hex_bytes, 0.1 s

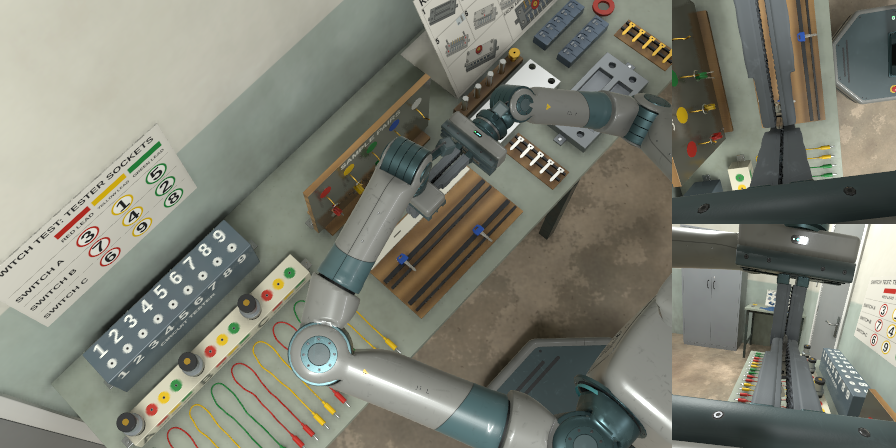R 48 1459 595, -70 0 -71, -71 0 70, 6. L 29 1493 575, 6 100 7, 71 0 -70, 1. Base. Camera 1813, -8 94 34, 100 8 0

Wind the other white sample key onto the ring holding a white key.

800800806800800800FFF7F38058197FC9577FEFFD800800800
